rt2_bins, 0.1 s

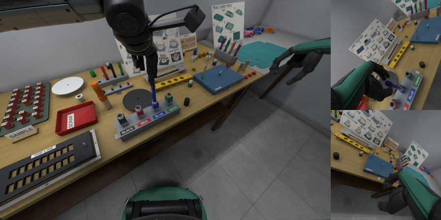R 492 -423 201, 0 0 -100, 98 20 0, 47, tips 15 16 125, 24 77 125, 6 78 125, -9 41 66, -21 39 60. L 476 30 210, 0 0 -100, -100 -1 0, 26, tips 15 -27 125, 23 -68 126, 7 -67 125, -10 -40 66, -21 -39 59. Base. Camera 168 -2 425, 62 -2 -78, -3 -100 1

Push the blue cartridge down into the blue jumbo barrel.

0 128 128 128 128 128 128 131 128 128 128 128 128 128 128 128 128 128 128 128 128 128 128 132 128 133 128 128 128 186 128 128 128 128 128 128 128 128 128 128 128 128 128 128 128 128 128 128
